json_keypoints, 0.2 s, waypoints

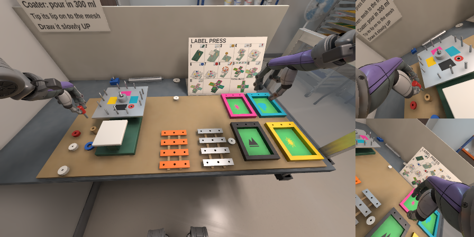R 479 -301 228, 0 0 -100, 97 25 0, 39, tips 15 20 124, 24 74 125, 6 73 125, -10 40 66. L 495 337 160, 1 0 -100, -98 -21 -1, 9, tips 15 -36 123, 24 -60 125, 5 -59 125, -10 -43 56. Base. Head -2 50. Camera 176 -3 464, 65 -3 -76, -4 -100 0
{"right": {"points": [479.8, -301.2, 348.1, 450.7, -308.9, 228.3, 507.8, -293.9, 228.0], "thumb": [15.1, 19.6, 124.4], "index": [23.5, 73.9, 125.1], "middle": [6.0, 73.4, 125.3], "ring": [-10.0, 40.1, 66.1]}, "left": {"points": [493.9, 337.6, 280.3, 480.9, 334.4, 160.2, 509.0, 340.4, 160.4], "thumb": [15.1, -35.6, 123.4], "index": [23.6, -60.2, 125.3], "middle": [5.2, -58.6, 124.6], "ring": [-10.5, -42.8, 56.0]}, "base": [0.0, 0.0, 0.000], "head": [-0.044, 0.868]}

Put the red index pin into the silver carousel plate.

{"right": {"points": [480.4, -301.8, 347.6, 451.2, -309.6, 227.8, 508.5, -295.0, 227.5], "thumb": [15.2, 19.4, 124.4], "index": [23.8, 73.2, 125.3], "middle": [6.0, 73.6, 125.4], "ring": [-10.0, 40.4, 66.5]}, "left": {"points": [513.0, 295.6, 308.4, 502.8, 293.5, 188.4, 522.4, 297.6, 188.4], "thumb": [17.1, -55.1, 115.5], "index": [21.9, -51.0, 121.3], "middle": [5.9, -50.9, 120.2], "ring": [-10.4, -42.1, 56.5]}, "base": [-0.3, 0.1, 0.000], "head": [-0.061, 0.866]}
